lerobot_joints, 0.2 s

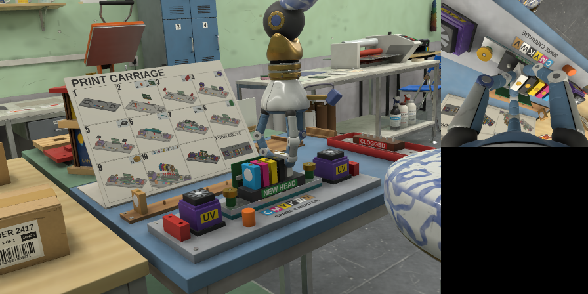R joints -15 20 9 125 -1 35 -67, 397 151 75, -1 4 -100, -1 100 4, 22, tips 0 -4 144, 23 13 146, -23 12 146. Torso joints 519. Base. Camera -181 703 304, 80 -55 -24, -59 -81 -8
{"j1.pos": -14.6, "j2.pos": 19.9, "j3.pos": 9.0, "j4.pos": 124.6, "j5.pos": -0.9, "j6.pos": 35.0, "j7.pos": -67.0, "grip.pos": 15, "thumb_x.pos": 0.0, "thumb_y.pos": -4.4, "thumb_z.pos": 144.5, "index_x.pos": 22.8, "index_y.pos": 12.7, "index_z.pos": 145.6, "middle_x.pos": -23.1, "middle_y.pos": 12.2, "middle_z.pos": 145.8, "t1.pos": 518.9, "forward.pos": 0.0, "left.pos": 0.0, "turn_left.pos": 0.0}

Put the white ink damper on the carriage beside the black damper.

{"j1.pos": -14.7, "j2.pos": 20.6, "j3.pos": 8.9, "j4.pos": 124.8, "j5.pos": -1.1, "j6.pos": 34.1, "j7.pos": -66.8, "grip.pos": 5, "thumb_x.pos": 0.0, "thumb_y.pos": 7.6, "thumb_z.pos": 137.4, "index_x.pos": -2.1, "index_y.pos": 2.5, "index_z.pos": 132.6, "middle_x.pos": 1.4, "middle_y.pos": 0.7, "middle_z.pos": 132.8, "t1.pos": 518.9, "forward.pos": -0.1, "left.pos": 0.1, "turn_left.pos": 0.0}
